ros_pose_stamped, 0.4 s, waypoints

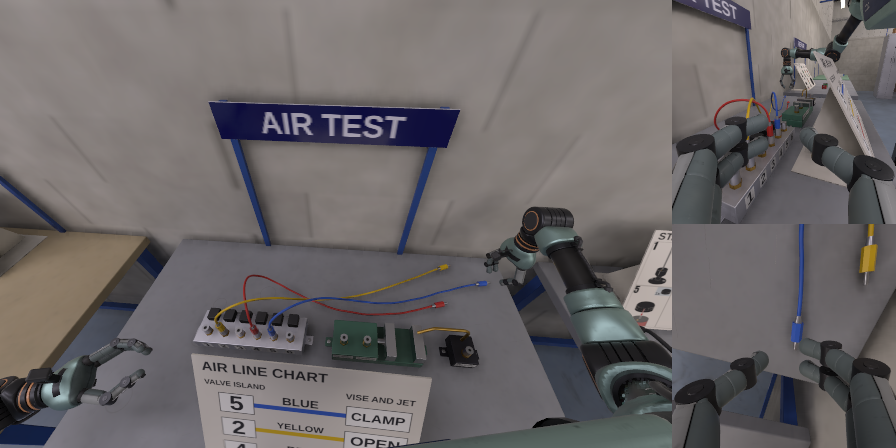R 479 -541 94, 1 -1 -100, 99 16 1, 28, tips 0 -23 146, 12 22 147, -12 22 147. L 310 382 182, 20 -98 1, -98 -20 -8, 28, tips 0 23 145, 12 -22 147, -12 -22 146. Base. Camera 132 -8 739, 69 -7 -72, -10 -99 0
right_pose: {position: {x: 0.4789, y: -0.5415, z: 0.0945}, orientation: {x: 0.649, y: 0.761, z: 0.000, w: 0.004}}
right_gripper: {position: 0.0276}
right_thumb: {thumb_x: 0.0000, thumb_y: -0.0229, thumb_z: 0.1456}
right_index: {index_x: 0.0115, index_y: 0.0217, index_z: 0.1466}
right_middle: {middle_x: -0.0115, middle_y: 0.0217, middle_z: 0.1466}
left_pose: {position: {x: 0.3096, y: 0.3815, z: 0.1818}, orientation: {x: 0.529, y: -0.465, z: 0.567, w: 0.426}}
left_gripper: {position: 0.0282}
left_thumb: {thumb_x: 0.0000, thumb_y: 0.0232, thumb_z: 0.1454}
left_index: {index_x: 0.0115, index_y: -0.0223, index_z: 0.1465}
left_middle: {middle_x: -0.0115, middle_y: -0.0220, middle_z: 0.1465}
base: {forward: 0.0000, left: 0.0000, turn_left: 0.000}

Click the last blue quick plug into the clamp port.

right_pose: {position: {x: 0.4952, y: -0.5293, z: 0.0496}, orientation: {x: 0.697, y: 0.717, z: -0.001, w: 0.001}}
right_gripper: {position: 0.0281}
right_thumb: {thumb_x: 0.0000, thumb_y: -0.0232, thumb_z: 0.1457}
right_index: {index_x: 0.0115, index_y: 0.0221, index_z: 0.1467}
right_middle: {middle_x: -0.0115, middle_y: 0.0221, middle_z: 0.1467}
left_pose: {position: {x: 0.3096, y: 0.3817, z: 0.1817}, orientation: {x: 0.529, y: -0.465, z: 0.567, w: 0.426}}
left_gripper: {position: 0.0281}
left_thumb: {thumb_x: 0.0000, thumb_y: 0.0238, thumb_z: 0.1459}
left_index: {index_x: 0.0115, index_y: -0.0228, index_z: 0.1470}
left_middle: {middle_x: -0.0115, middle_y: -0.0220, middle_z: 0.1464}
base: {forward: 0.0001, left: 0.0003, turn_left: 0.000}
